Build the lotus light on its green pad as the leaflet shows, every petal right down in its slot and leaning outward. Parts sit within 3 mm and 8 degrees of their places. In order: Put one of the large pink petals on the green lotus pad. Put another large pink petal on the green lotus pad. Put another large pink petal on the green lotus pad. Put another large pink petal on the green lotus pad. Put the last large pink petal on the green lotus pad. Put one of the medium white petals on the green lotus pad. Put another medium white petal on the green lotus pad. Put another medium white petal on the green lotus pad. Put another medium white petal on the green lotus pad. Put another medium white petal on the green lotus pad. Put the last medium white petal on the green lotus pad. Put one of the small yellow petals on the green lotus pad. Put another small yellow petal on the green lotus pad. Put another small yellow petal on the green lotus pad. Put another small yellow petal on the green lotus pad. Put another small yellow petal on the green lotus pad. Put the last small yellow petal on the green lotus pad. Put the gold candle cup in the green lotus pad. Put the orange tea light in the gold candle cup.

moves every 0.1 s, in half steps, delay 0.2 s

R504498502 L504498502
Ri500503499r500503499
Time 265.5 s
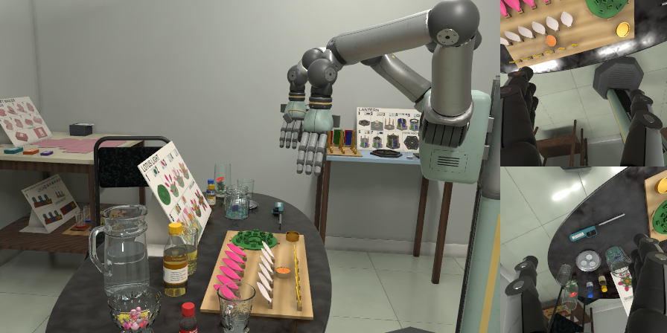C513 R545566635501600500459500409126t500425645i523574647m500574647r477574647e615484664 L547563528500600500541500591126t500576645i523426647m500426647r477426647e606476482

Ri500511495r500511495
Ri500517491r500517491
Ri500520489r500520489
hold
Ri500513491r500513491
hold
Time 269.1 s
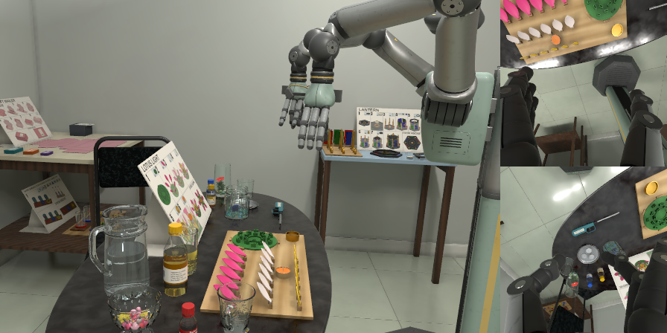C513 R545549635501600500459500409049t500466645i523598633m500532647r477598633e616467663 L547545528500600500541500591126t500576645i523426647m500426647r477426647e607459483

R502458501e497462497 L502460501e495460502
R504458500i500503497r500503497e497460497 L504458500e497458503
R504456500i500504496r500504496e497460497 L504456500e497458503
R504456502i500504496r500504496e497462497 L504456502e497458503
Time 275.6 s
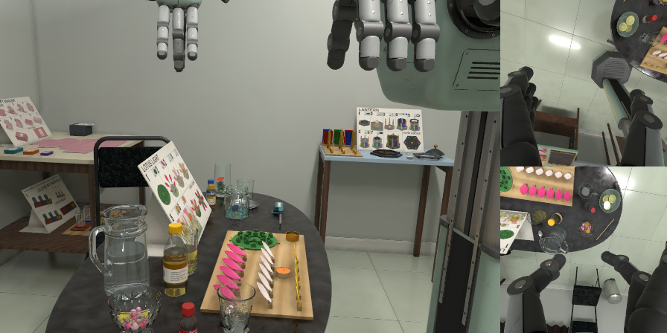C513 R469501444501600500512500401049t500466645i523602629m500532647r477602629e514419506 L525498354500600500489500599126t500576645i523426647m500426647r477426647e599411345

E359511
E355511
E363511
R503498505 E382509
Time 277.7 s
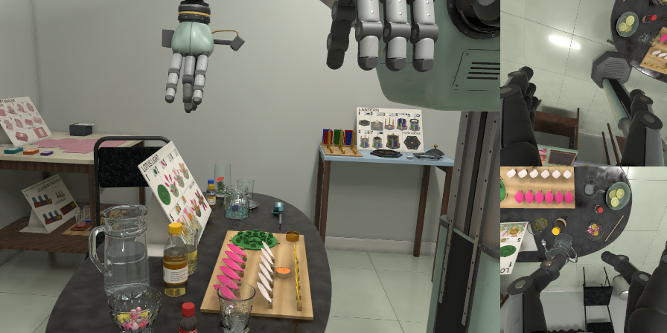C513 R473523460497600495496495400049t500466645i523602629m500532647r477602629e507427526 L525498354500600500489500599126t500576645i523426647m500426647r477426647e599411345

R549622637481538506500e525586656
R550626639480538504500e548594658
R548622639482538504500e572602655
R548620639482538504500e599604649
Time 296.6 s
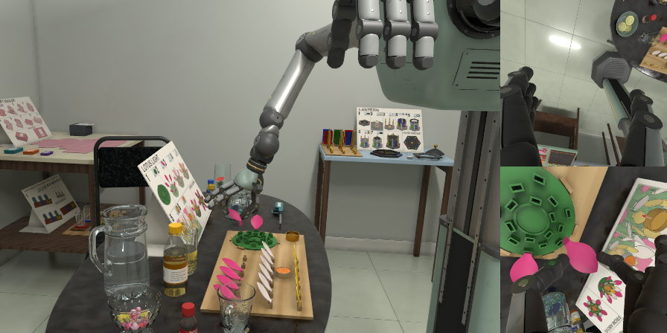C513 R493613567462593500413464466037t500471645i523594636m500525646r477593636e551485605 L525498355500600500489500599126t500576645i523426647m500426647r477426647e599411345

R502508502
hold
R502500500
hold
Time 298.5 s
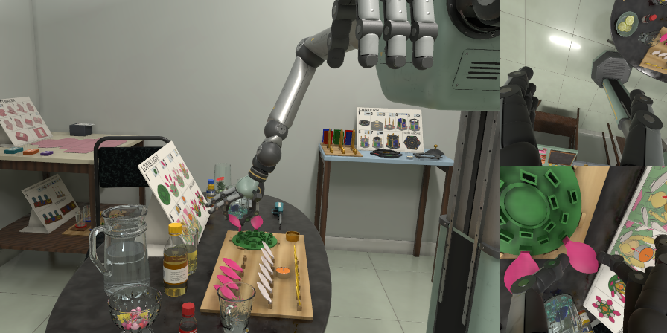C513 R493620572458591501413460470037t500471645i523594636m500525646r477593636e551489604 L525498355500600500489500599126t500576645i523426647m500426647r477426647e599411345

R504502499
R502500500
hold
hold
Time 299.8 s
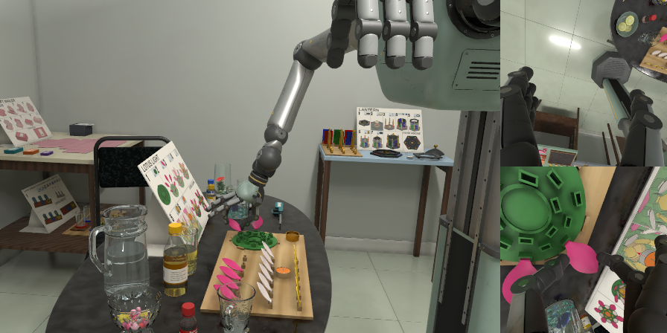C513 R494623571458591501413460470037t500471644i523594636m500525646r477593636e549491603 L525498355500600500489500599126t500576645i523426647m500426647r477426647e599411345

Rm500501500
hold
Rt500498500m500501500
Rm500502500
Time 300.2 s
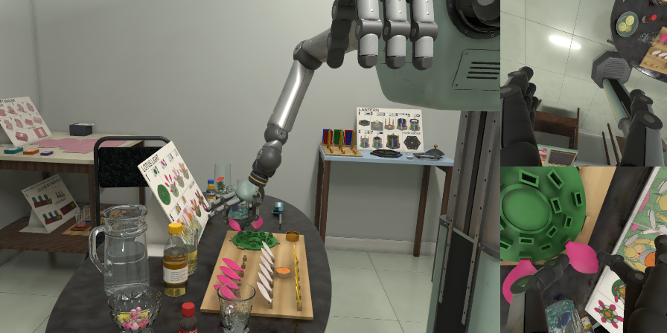C513 R494623571458591501413460470038t500471645i523594636m500526647r477593636e549491603 L525498355500600500489500599126t500576645i523426647m500426647r477426647e599411345

Rt500496500m500504500
hold
Ri500504497m500504500r500504497
Ri500506495r500506496
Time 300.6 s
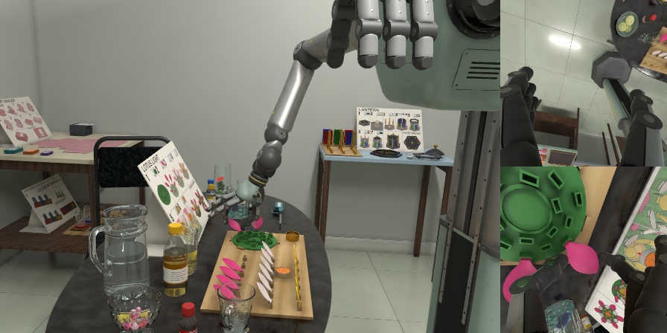C513 R494623571458591501413460470042t500469645i523594636m500528647r477593636e549491603 L525498355500600500489500599126t500576645i523426647m500426647r477426647e599411345

Ri500507495r500508495
Ri500506496r500506495
R502494500i500504497r500504497
R502486500
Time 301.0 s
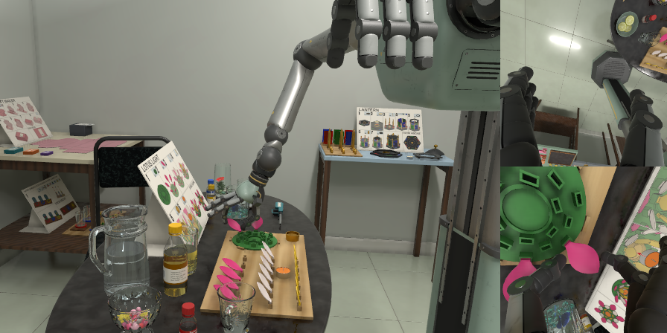C513 R494623571458591501413460470047t500467644i523598632m500532647r477598632e549491603 L525498355500600500489500599126t500576645i523426647m500426647r477426647e599411345

R501476494r500503497
R501464484498496498500i500502498
R500456463497490497500
R503454436497484495500
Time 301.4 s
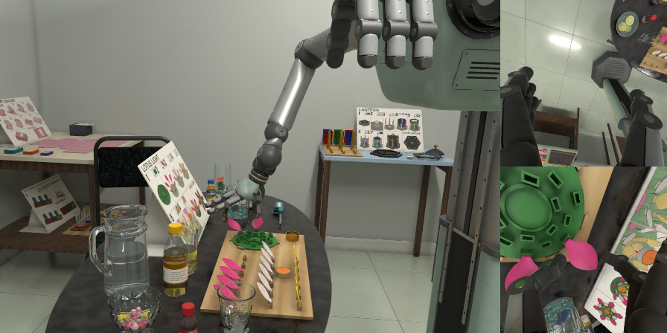C513 R494620571458591501413460470048t500467644i523601631m500532647r477600631e550490604 L525498355500600500489500599126t500576645i523426647m500426647r477426647e599411345

R501462408496478493500
R500476385496472491500
R499488371494468491500e438516468
R500496367492468491500e426518458
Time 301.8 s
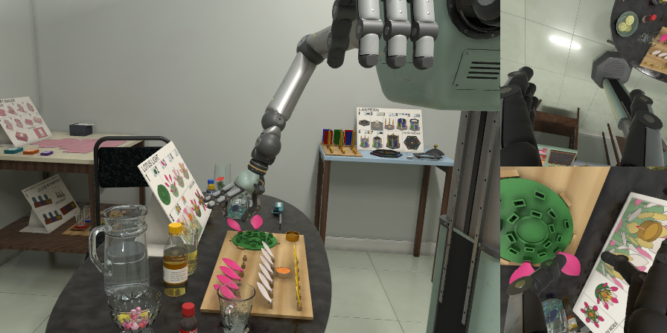C513 R494612558462592494416463461048t500467644i523601631m500532647r477600631e551487604 L525498355500600500489500599126t500576645i523426647m500426647r477426647e599411345

R500498365492468491500e425522453
R501500369492468493500
R501506379491470496500
R502518402493474495500
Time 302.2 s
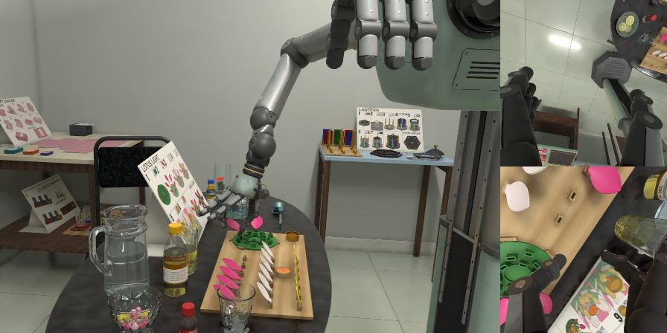C513 R494610529471594481425466444048t500467644i523601631m500532647r477600631e536491596 L525498354500600500489500599126t500576645i523426647m500426647r477426647e599411345

R503524426493480497500
R501524455496488499500
R502520479e483512477
R501512494
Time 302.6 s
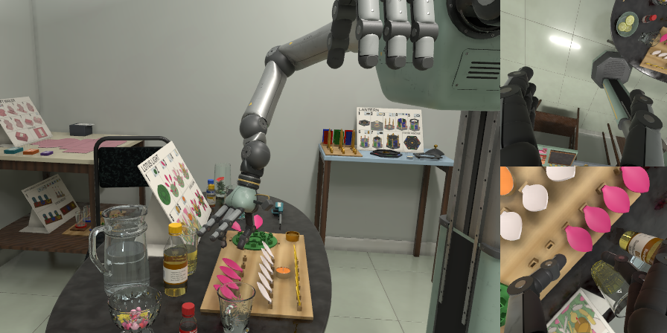C513 R494614506479593471436464432048t500467644i523601631m500532647r477600631e525498585 L525498354500600500489500599126t500576645i523426647m500426647r477426647e599411345

R502506502
hold
hold
hold
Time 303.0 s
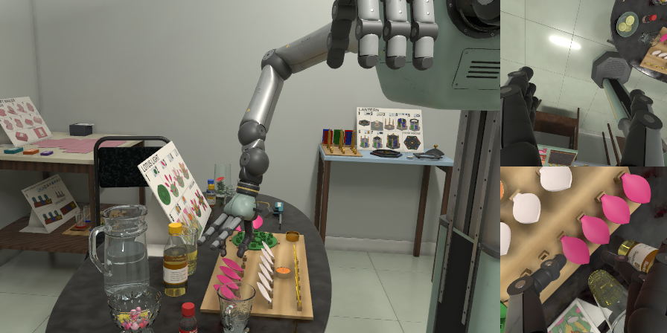C513 R494617503480593470437464431048t500467644i523601631m500532647r477600631e523500582 L525498354500600500489500599126t500576645i523426647m500426647r477426647e599411345

hold
hold
R500498502
hold
R500500502
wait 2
R502512500
R502524500
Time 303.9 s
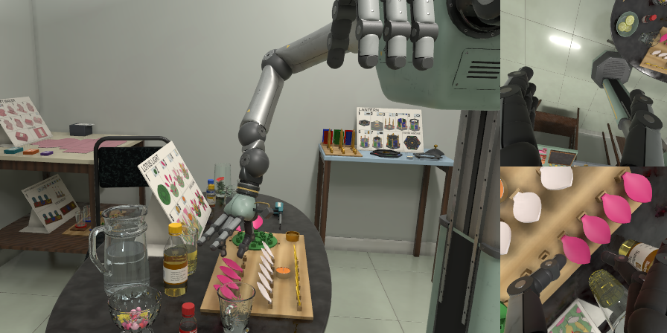C513 R494617504480593470437464431048t500467644i523601631m500532647r477600631e523500582 L525498354500600500489500599126t500576645i523426647m500426647r477426647e599411345

R502526502502500500500
R502522502
R502516500
R502510500
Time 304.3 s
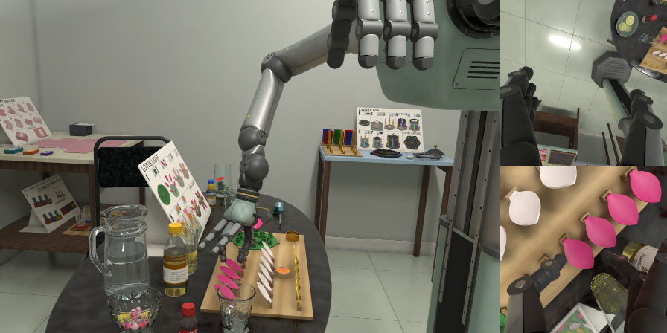C513 R494621504480593471437465431048t500467644i523601631m500532647r477600631e522502580 L525498354500600500489500599126t500576645i523426647m500426647r477426647e599411345

hold
R502500502
hold
hold
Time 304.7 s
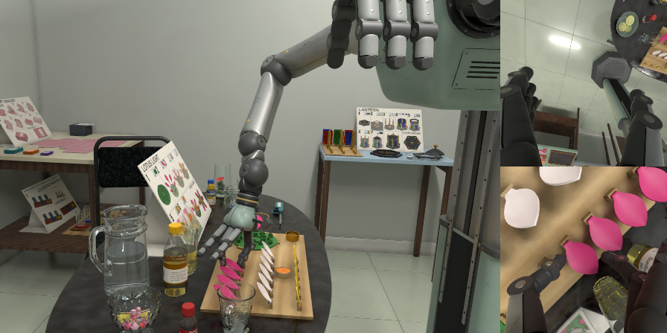C513 R494624503480593471437465430048t500467644i523601631m500532647r477600631e522504579 L525498354500600500489500599126t500576645i523426647m500426647r477426647e599411345

Rt500503500i500502498m500496500r500503498
Rt500504500m500495500
Rt500504500m500495500
R502500502t500504500m500495500
Rt500504500m500495500
R502498502t500501500i500502498m500498499
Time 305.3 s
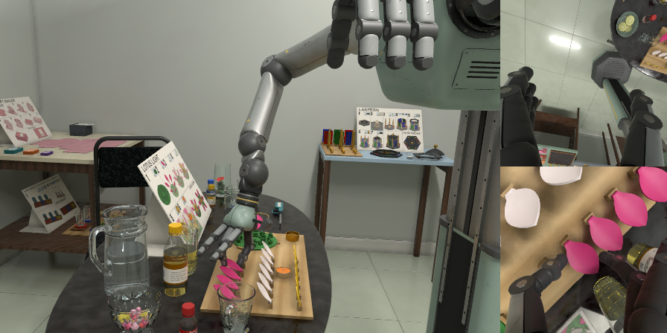C513 R494624504480594471437465430041t500469645i523600631m500528647r477602630e522504579 L525498354500600500489500599126t500576645i523426647m500426647r477426647e599411345

Rt500501500i500500499m500496499r500497503
Rt500503500i500499501m500494499r500494505
Ri500499501m500495499
hold
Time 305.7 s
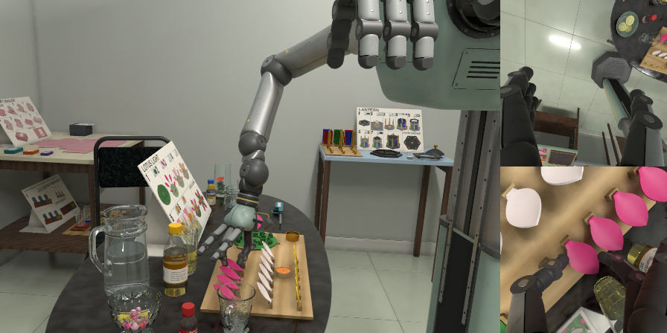C513 R494624504480594471437465430039t500470645i523600632m500527647r477602629e522504579 L525498354500600500489500599126t500576645i523426647m500426647r477426647e599411345

Ri500499500r500496503
hold
hold
R502496500i500496503r500498502
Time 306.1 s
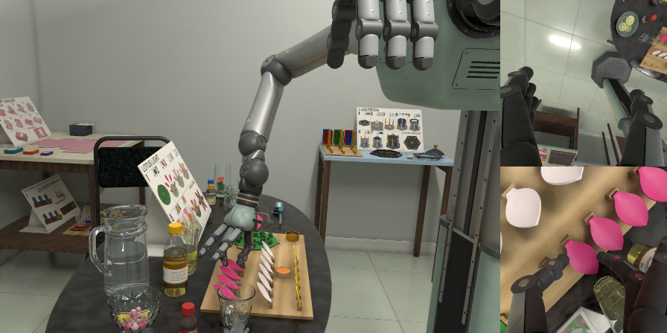C513 R494624504480594471437465430038t500471645i523598633m500526647r477596634e522504579 L525498354500600500489500599126t500576645i523426647m500426647r477426647e599411345

R502492500
R500486502
R500482502r500502498
R500482500
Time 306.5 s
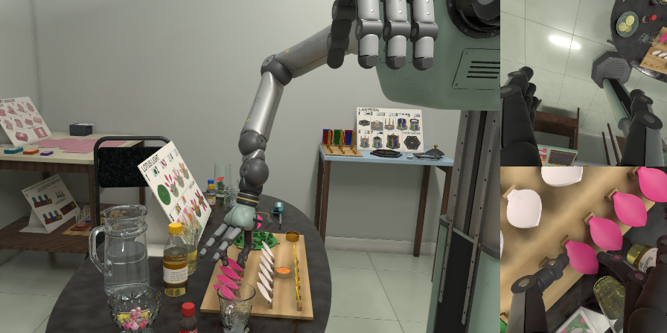C513 R494624504480594471437465430037t500471645i523594636m500526646r477594636e522504580 L525498354500600500489500599126t500576645i523426647m500426647r477426647e599411345

R500480502500498500500
R499476516500494500500
R498472537500488500500e510468527
R498476570500478500500e522460538
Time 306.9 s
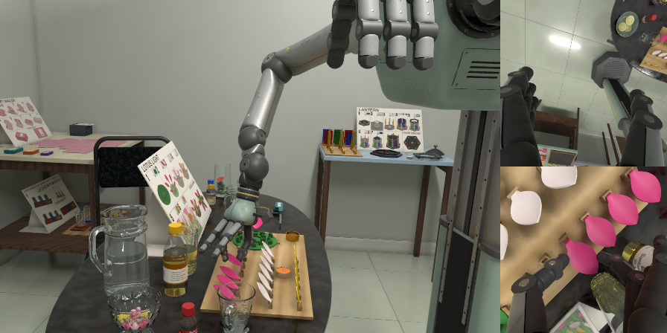C513 R494620504480594471438465430037t500471645i523593637m500526646r477592638e523502581 L525498354500600500489500599126t500576645i523426647m500426647r477426647e599411345

R495484603500468500500e537458547
R493492630500460500500e543458548
R491496643500456500500
R490500629500458500500
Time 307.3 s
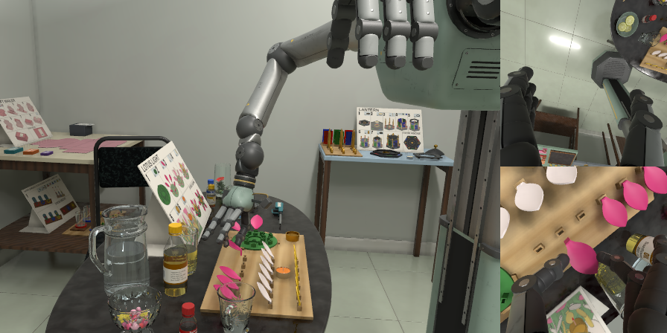C513 R493615518485594468450465421037t500471645i523593637m500526646r477592638e528493590 L525498354500600500489500599126t500576645i523426647m500426647r477426647e599411345

R492502608498464502500
R495506573498476502500
R499512543500486500500
R502512518
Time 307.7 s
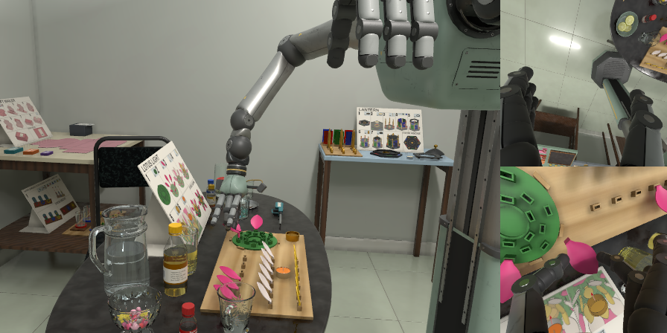C513 R491615546494593464477463410037t500471645i523593637m500526646r477592638e536488597 L525498355500600500489500599126t500576645i523426647m500426647r477426647e599411345

R503508503
R502504498
hold
hold
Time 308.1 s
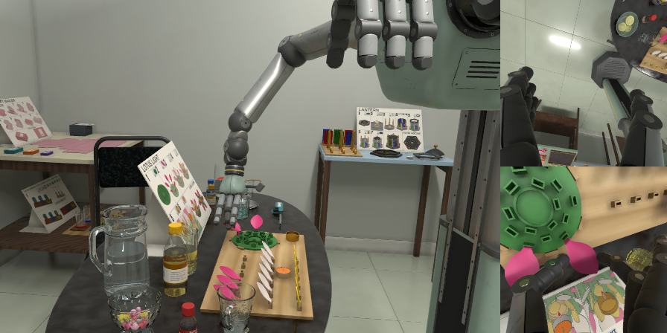C513 R491617552497593463482463409037t500471645i523593637m500526646r477592638e536489596 L525498354500600500489500599126t500576645i523426647m500426647r477426647e599411345

hold
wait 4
R504500499500500502500
R506504499501500504500
R506504501
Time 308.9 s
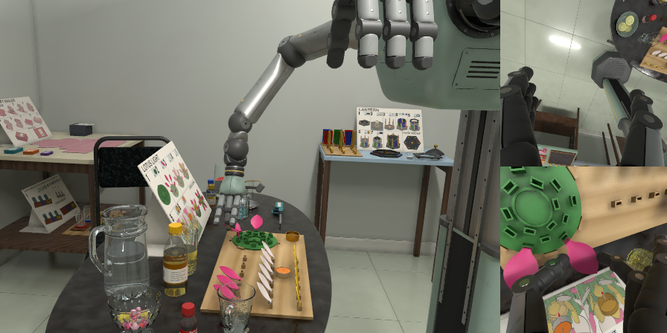C513 R490618552496593463482463409037t500471645i523593637m500525646r477592638e535489596 L525498355500600500489500599126t500576645i523426647m500426647r477426647e599411345

R504504501
R500504500
R500504498
R502504500
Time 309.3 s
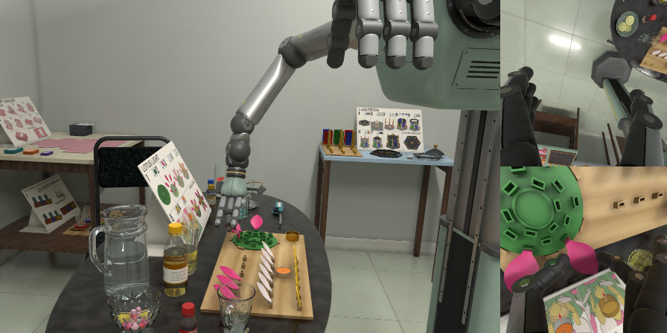C513 R491619552495593464483463409037t500471645i523593637m500525646r477592638e536489596 L525498355500600500489500599126t500576645i523426647m500426647r477426647e599411345

R502504500
R502502500
hold
hold
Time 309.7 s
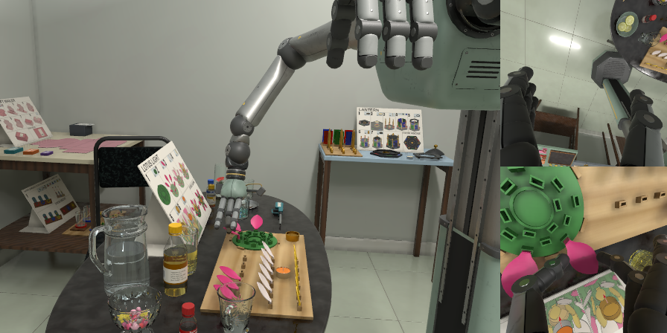C513 R491620552495593464483463409037t500471645i523593637m500525646r477592638e535490596 L525498355500600500489500599126t500576645i523426647m500426647r477426647e599411345

R504504501
R504508501
R504508499
R502508498
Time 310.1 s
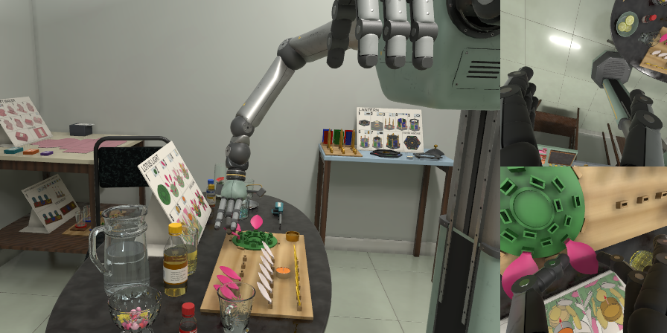C513 R491621552495593464483463409037t500471645i523593637m500525646r477592638e535491596 L525498354500600500489500599126t500576645i523426647m500426647r477426647e599411345

hold
hold
hold
Rt500502500m500498500r500503498
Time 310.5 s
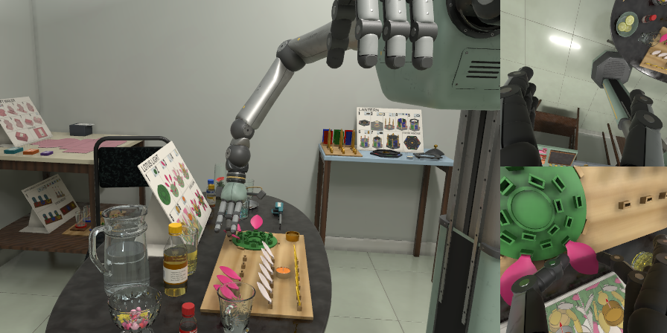C513 R491623552495593464483463409037t500471645i523593637m500525646r477592638e535492595 L525498354500600500489500599126t500576645i523426647m500426647r477426647e599411345

Rt500501500m500500501r500501500
Rt500499500m500501500
hold
Rt500498500m500501499r500499501
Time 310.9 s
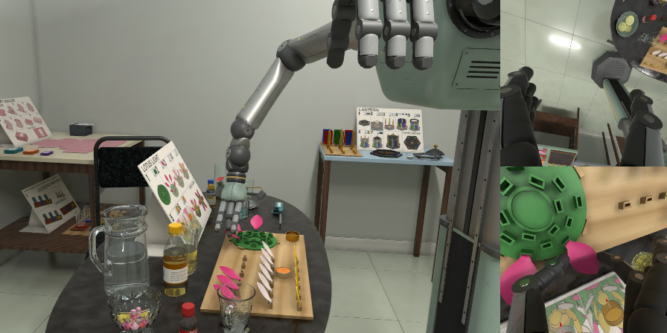C513 R491623552495593464483463409038t500471645i523593637m500526647r477592638e535492595 L525498355500600500489500599126t500576645i523426647m500426647r477426647e599411345

Rt500498500m500501500r500500501
Rt500495500i500501500m500505500r500501500
Ri500505496r500505496
Rt500497500i500507495r500506495
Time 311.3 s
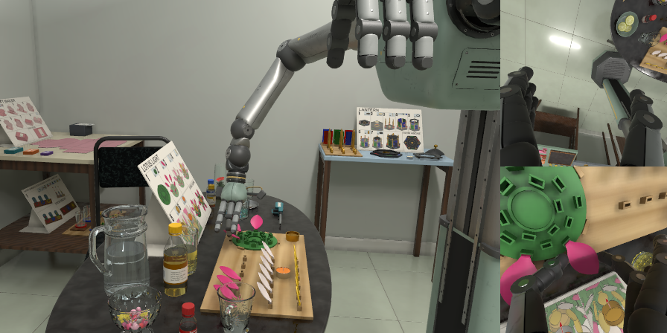C513 R491623552495593464483463409041t500469645i523593637m500528646r477592638e535492595 L525498354500600500489500599126t500576645i523426647m500426647r477426647e599411345

Ri500507494r500508494
Ri500506495m500501500r500507494
hold
R502494500
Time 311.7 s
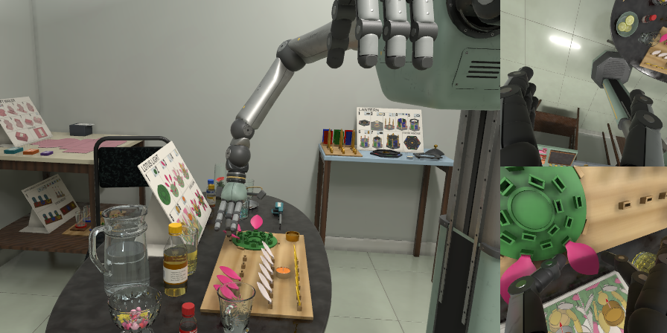C513 R491623552495593464483463409048t500466645i523599632m500532647r477598633e535492595 L525498355500600500489500599126t500576645i523426647m500426647r477426647e599411345

R502486500i500501499
R502478500
R502470498
R503466485500504500500
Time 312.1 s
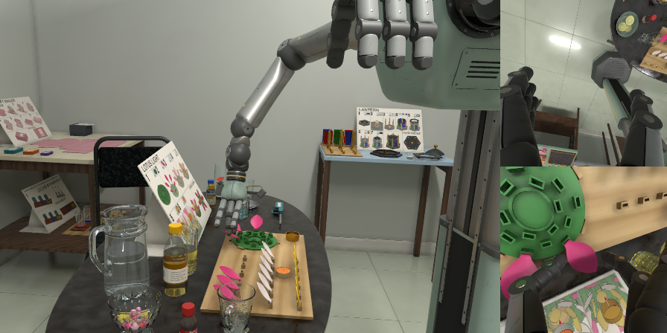C513 R491621552495593464483463409048t500466645i523602630m500532647r477602630e535491596 L525498355500600500489500599126t500576645i523426647m500426647r477426647e599411345

R502470463500510500500
R504480434500516498500
R504490403500524498500
R506496382502530498500
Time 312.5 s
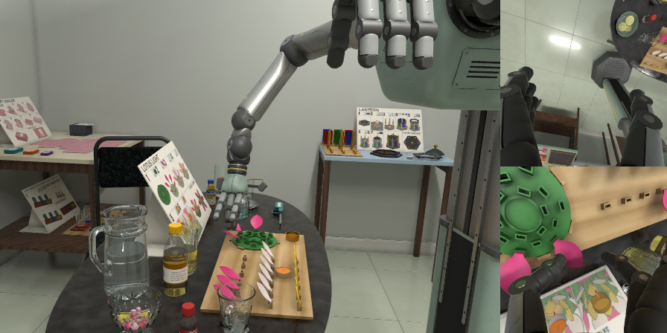C513 R491615546493593464478463410048t500466645i523602629m500532647r477602630e537488598 L525498355500600500489500599126t500576645i523426647m500426647r477426647e599411345

R506498372502532498500
R505498368500532498500e451534453
R506498366498534500500e447538442
R507498378498532500500e450538437
